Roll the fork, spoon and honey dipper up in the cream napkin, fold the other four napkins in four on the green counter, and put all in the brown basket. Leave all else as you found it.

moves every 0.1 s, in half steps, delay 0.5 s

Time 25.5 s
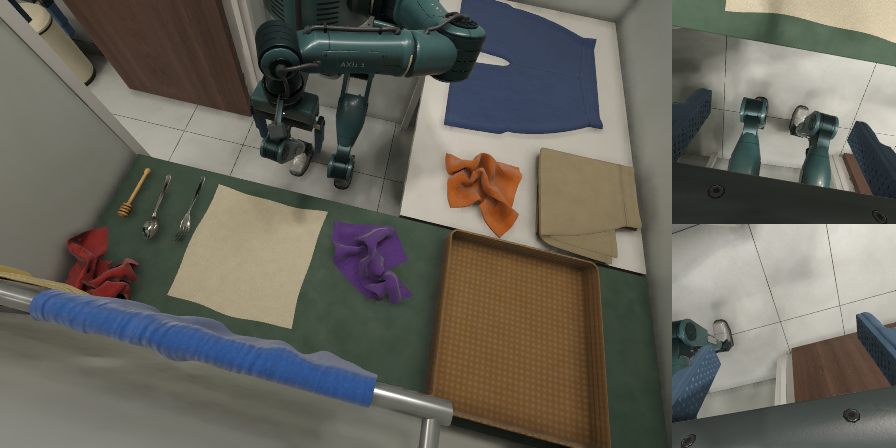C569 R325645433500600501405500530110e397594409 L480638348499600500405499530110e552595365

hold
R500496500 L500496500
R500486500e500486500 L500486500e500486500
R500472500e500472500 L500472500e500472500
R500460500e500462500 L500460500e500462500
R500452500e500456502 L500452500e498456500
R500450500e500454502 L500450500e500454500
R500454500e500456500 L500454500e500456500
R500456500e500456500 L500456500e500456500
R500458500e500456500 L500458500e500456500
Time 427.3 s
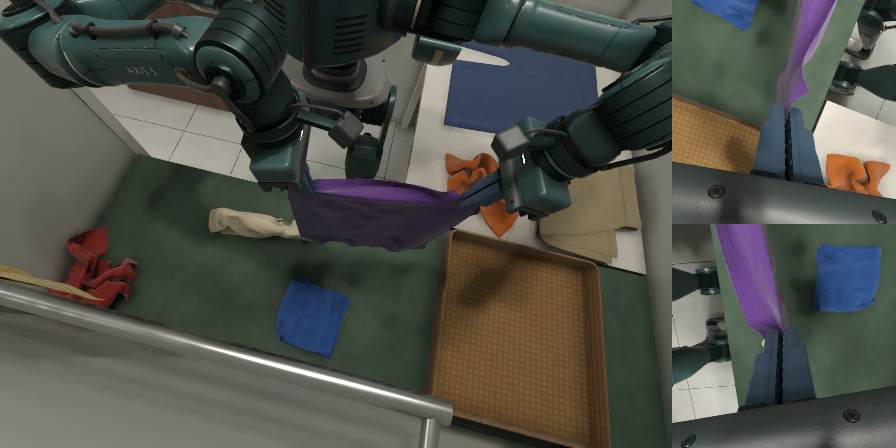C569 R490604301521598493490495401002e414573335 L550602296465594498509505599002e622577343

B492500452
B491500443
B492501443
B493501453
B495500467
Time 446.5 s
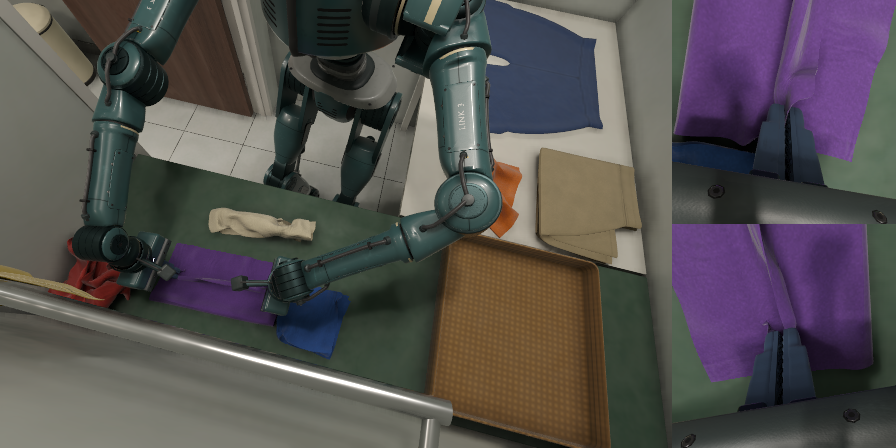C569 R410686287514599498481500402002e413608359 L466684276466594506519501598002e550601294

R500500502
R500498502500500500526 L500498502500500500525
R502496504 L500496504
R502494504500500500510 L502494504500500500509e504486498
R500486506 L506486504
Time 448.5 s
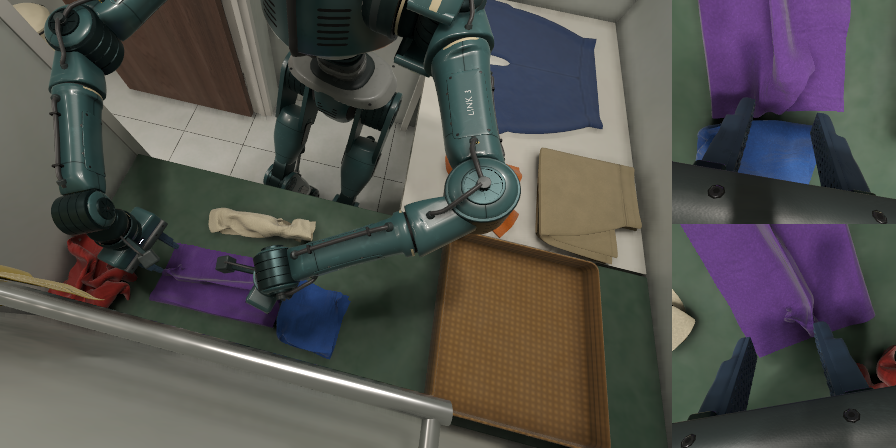C569 R413668292512599494457500410047e395600368 L468667275481598503546506589046e548589293

R500500500500500500495 L500500500500502500496
R502502498500498500500 L496502502500498500500
R502508496500494502485 L490508506500492498485
R504514494500488504500 L482514510498488496500
R506520492498484506485 L478520514498484494484e470498502
R508524492498482506500 L476522514498480494500
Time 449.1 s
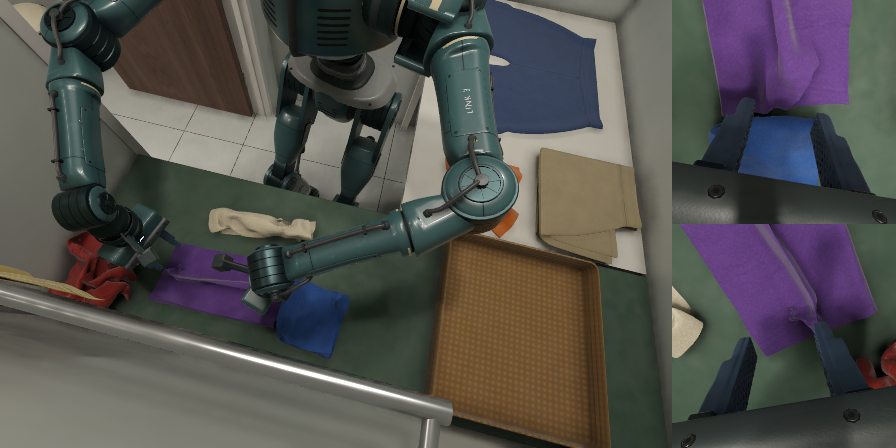C569 R413667293512599494454500411047e394599369 L468666274482598503548506587046e547589292

R506526492498482506487 L476524512498478496487
R508526492498482506500 L478526512500480496500
R506526492498482506491 L480528512500480494492
R506528492498484506500 L480528510498482494500
R504530494500490504500 L482528510498486496500
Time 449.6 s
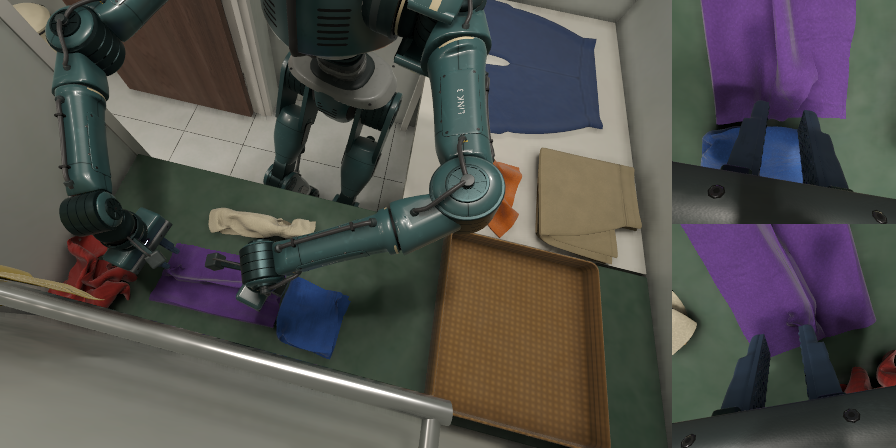C569 R415670291509599494463498407018e398601366 L464669277485599500539506592017e540589293

R504530494500494502500 L484528508
R504526494 L488528506
R502522496 L490522506
R502518498 L494516504
R500510498 L496510500
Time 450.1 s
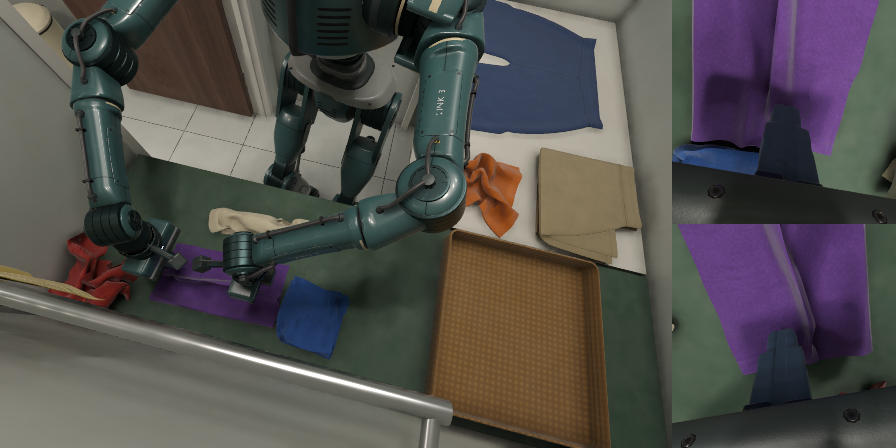C569 R416678289505600494479495402000e402604364 L458677280490599497522505597000e531593294

hold
hold
hold
hold
L500500500500498500500
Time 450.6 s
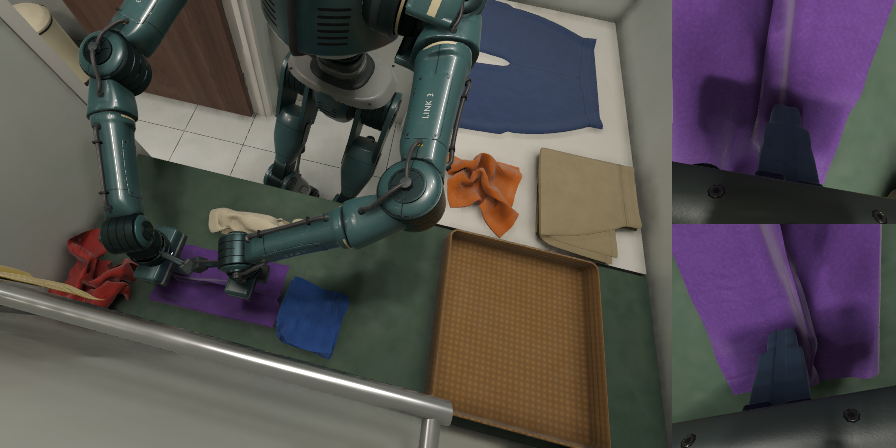C569 R417684288505600494480495402000e406607363 L456683281491600497521505598000e528597296

R500502500 L502502502
R500504498 L504504504
R500506498 L504506504
R498506498 L504506504
R498506500 L502506502
R500506500 L500506500
R500506500 L500506500
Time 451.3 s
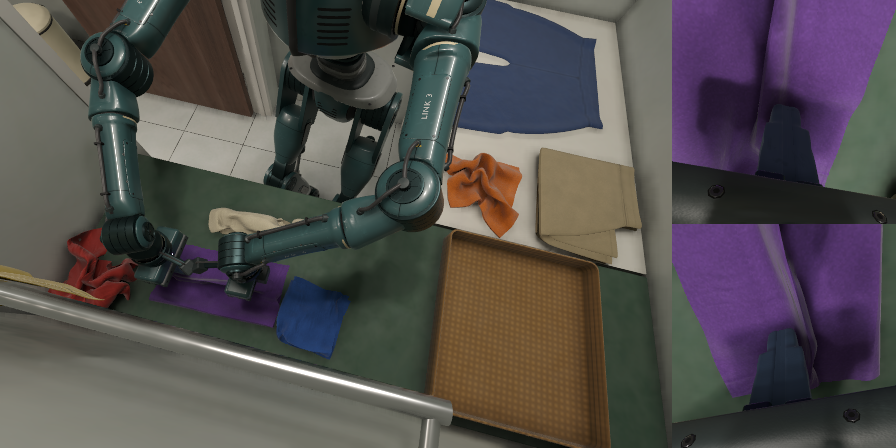C569 R417684288505600494480495402000e406607362 L456683281491600497520505598000e528597296

R500506500 L500506500
R500506500 L500506500
R500506500 L500506500e496496500
R498504500 L500506500
R498504500 L500504500
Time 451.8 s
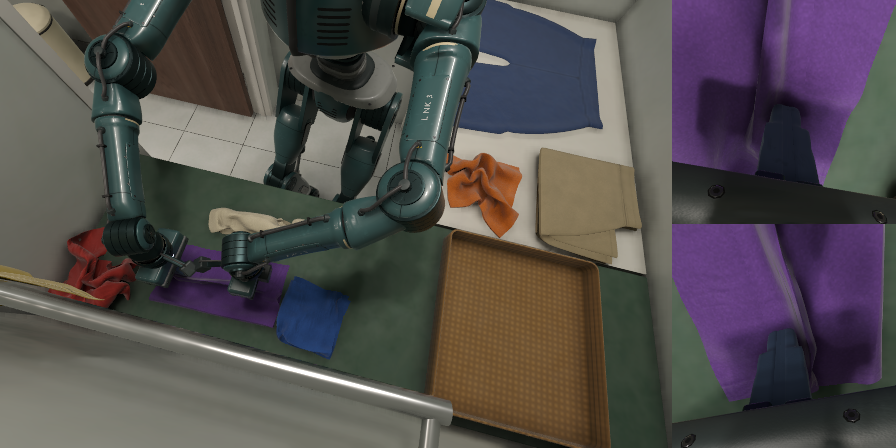C569 R417686288505600494480495402000e407608362 L456685282491600497520505598000e528598296

R500500500 L500500500
hold
hold
hold
hold
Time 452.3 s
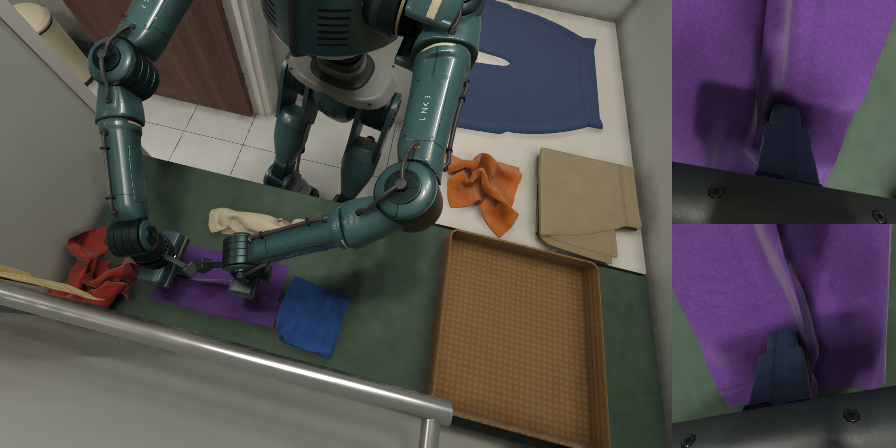C569 R417687288505600494480495402000e408609362 L456686282491600497520505598000e528598296

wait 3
L500502500
R500502498
hold
hold
R502500504 L500502502
R502500510 L502502506
R500502516 L504502510
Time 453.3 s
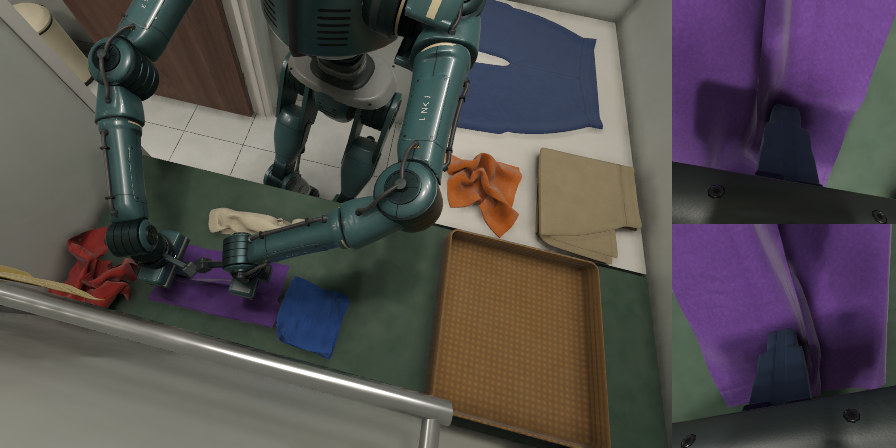C569 R417687288505600494480495402000e408609362 L456686282491600497520505598000e528598296

R502502518 L504502510
R502502518 L504502510
R502502518 L504502510
R502502518 L504502512
R502502518 L504502512
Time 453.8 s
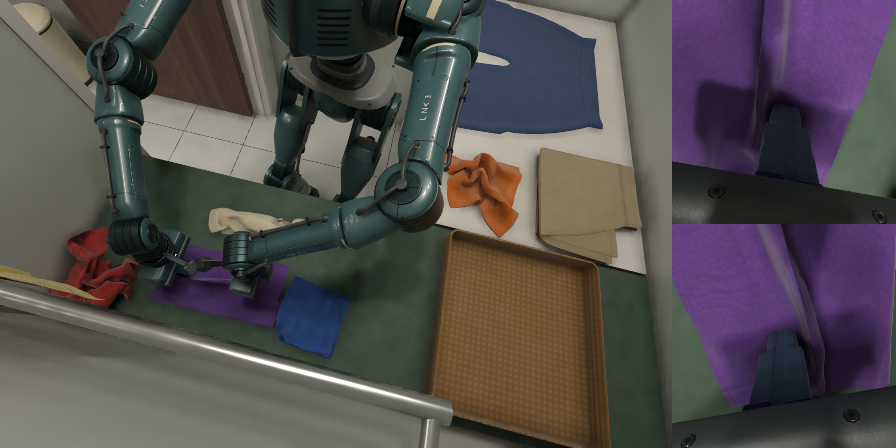C569 R417688290505600494480495402000e405609364 L457686283491600497520505598000e528598296

R502502518 L504502510
R502502518 L504502510
R502502516 L504502510
hold
hold
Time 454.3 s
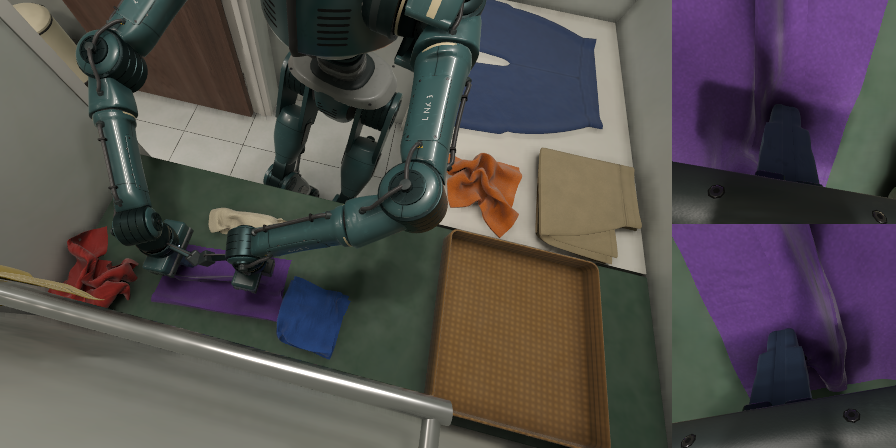C569 R417688295505600494480495402000e400610367 L457686286491599497520505598000e529597295

hold
R500496502500500500510 L500494500500500500510
R500486502 L500486500
R500476500 L500476500
R500470498500502500507 L500472498500502500508
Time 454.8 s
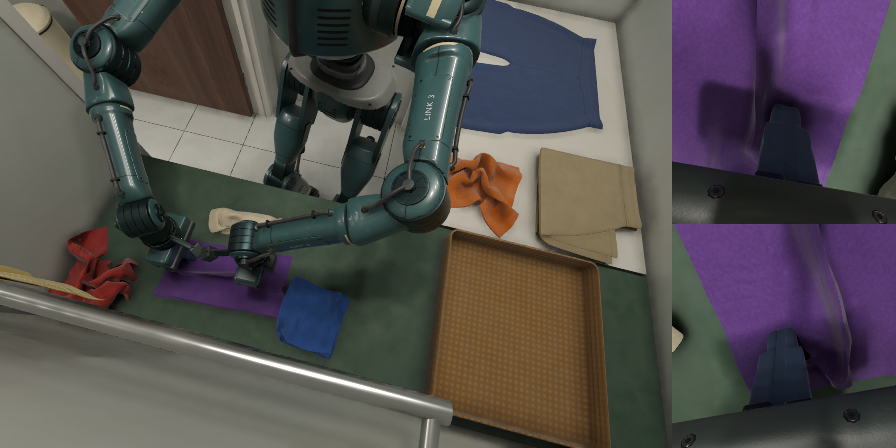C569 R418688297505600494480495402000e398610370 L458686287491599497520505598000e530597295

R500474500500510500500 L498476496498512498500
R502480500498520498505 L498480494496522496505
R506484502496528496500 L496484492496526496500
R508484504496530496505 L494484486494528496505
R508484504496528496500 L492486482494528496500
R508486506496528496506 L490488480494530494506
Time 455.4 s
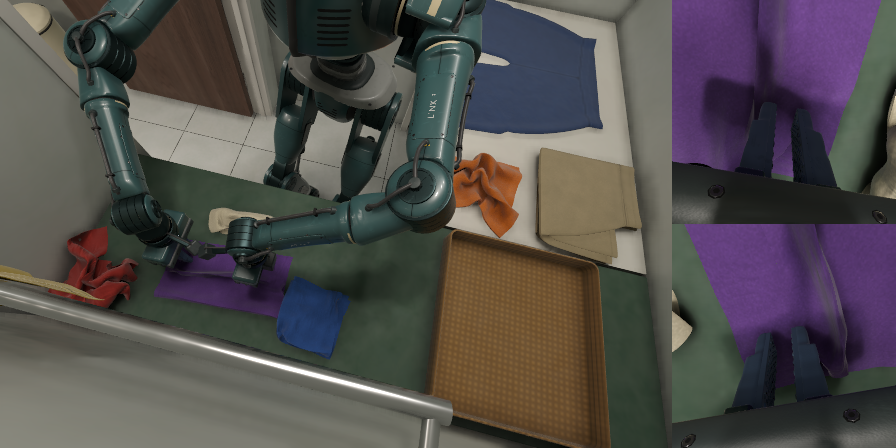C569 R418683298504600494479495402016e395607370 L458681287491600496522506597015e531594294

R512488506498528496500 L488490478496530494500e478490504
R514488508498528496505e492492504 L488488476496528496505
R514488508496528496500 L486490474494528496500
R514490508496530496506 L488492476494528494506
R514494506498530496500 L486494478494528494500
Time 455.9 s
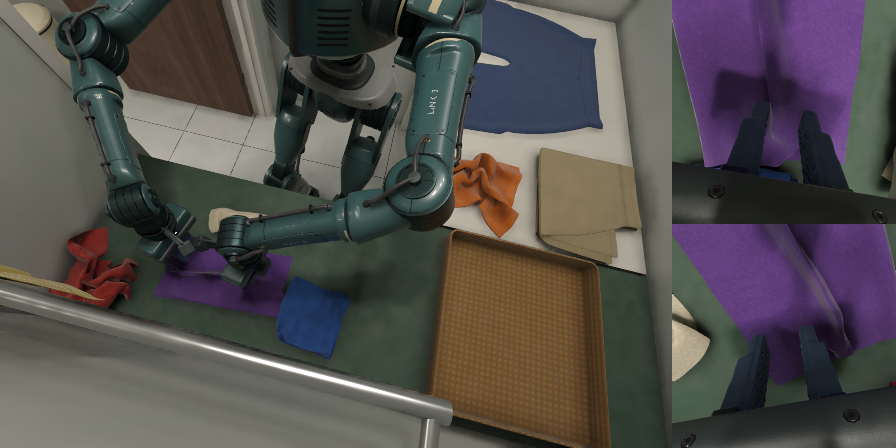C569 R420678298505599489455493411030e392606373 L457677284493600493546509589030e529592295

R514496504498528496505 L486494476494528496505
R514496504496528496500 L486496478494528496500
R514496504496528496500 L488498482494528496500
R514498502498528496500 L488500486494528496500
R514502500498528496500 L486500486496528496500
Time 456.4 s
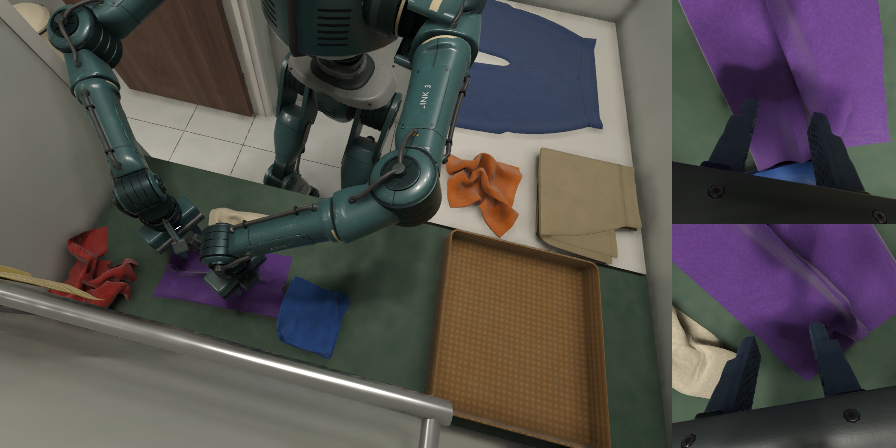C569 R423675300505599485432492427043e390605375 L453674278497599490568510572042e523591296

R518502498496528496500 L486500486496528494500
R518502498496530496500 L486502488494530494500
R518502498498530496500e506502494 L484502490494530496500
R518502498498528496500 L484504490494528496500
R520502496496528496500 L482504492494528496500
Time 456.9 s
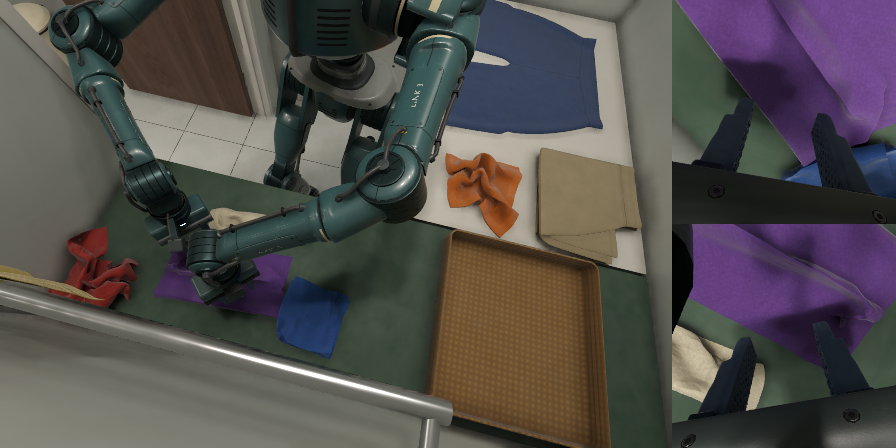C569 R427674301504598481415493448048e390607376 L450674273497599486585510551047e519592298

R520506498496528498500 L482504492494528494500
R522506496496528498500 L480504492494528494500e476504512
R522508496498530496500 L480506492494528496500e478500512
R522508496498530496500 L478508494494528496500
R524508494496528496500 L480510494496528496500
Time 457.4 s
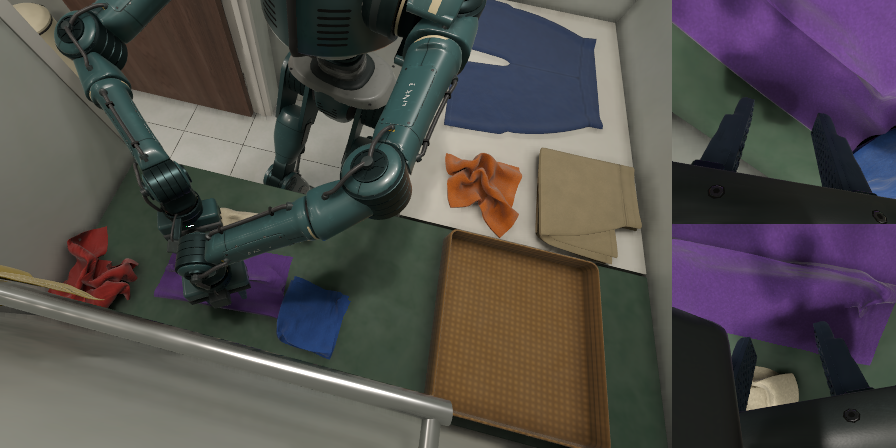C569 R432675301501597477404495474048e392608375 L446674270498598481596507526047e514594300

R522510494496524496500 L480510496496526496500
R518508494498522498500 L482508498496522496500
R514506496498518498500 L486506500496516498500
R510506498498512498500 L492504498498512498500
R504504498
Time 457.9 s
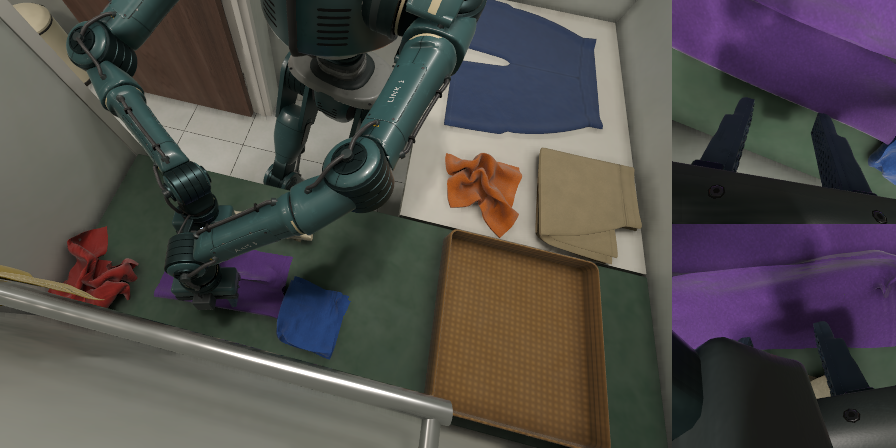C569 R438677300497597475400497501048e396612372 L440676268497597477600503499047e508596304

hold
L500500500
hold
R500500500500500500504
R500502496496498500500 L500504502
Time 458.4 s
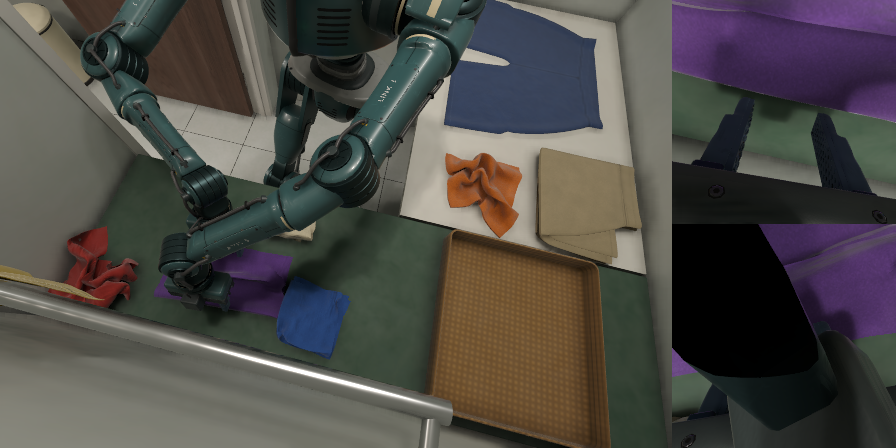C569 R442679298495596473402500518048e399614371 L437678267496597475598500482047e505598306

R498504490492496500512 L500508502502500500500
R496508484486492502500 L500512504506500500500
R494510478482490502508 L500514506508498500500
R496510476480490502500 L500516506506498498500
R496508478480490502505 L500516506506498498500
R496508480482490502500 L500514506506498500500
